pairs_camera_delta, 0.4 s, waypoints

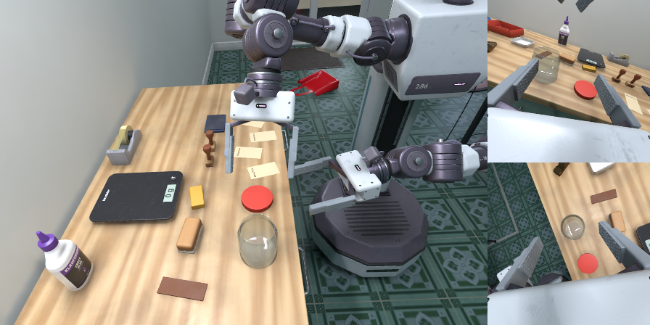R 29 11 532, -5 99 15, -98 -7 18, 104. L 136 56 622, -97 25 -1, -18 -66 73, 104. Camera 591, -7 -73 -68

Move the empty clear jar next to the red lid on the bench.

R: position x=+4 y=+76 z=+58 | L: position x=+5 y=+58 z=+54
